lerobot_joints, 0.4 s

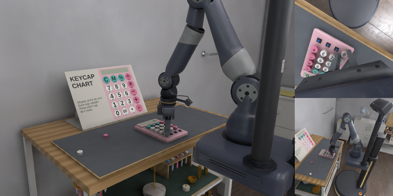R joints -14 36 117 0 27 148, 370 77 51, 0 0 -100, -72 69 -1, 26. Torso joints 520. Base. Camera -334 840 474, 71 -65 -26, -67 -74 1
{"j1.pos": -14.0, "j2.pos": 36.1, "j3.pos": 116.7, "j4.pos": -0.4, "j5.pos": 27.0, "j6.pos": 148.2, "grip.pos": 24, "t1.pos": 520.0, "forward.pos": 0.0, "left.pos": 0.0, "turn_left.pos": 0.0}

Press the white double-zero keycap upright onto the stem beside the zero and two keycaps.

{"j1.pos": -4.8, "j2.pos": 34.0, "j3.pos": 112.9, "j4.pos": -0.3, "j5.pos": 32.9, "j6.pos": 123.1, "grip.pos": 27, "t1.pos": 520.0, "forward.pos": 0.0, "left.pos": 0.0, "turn_left.pos": 0.0}
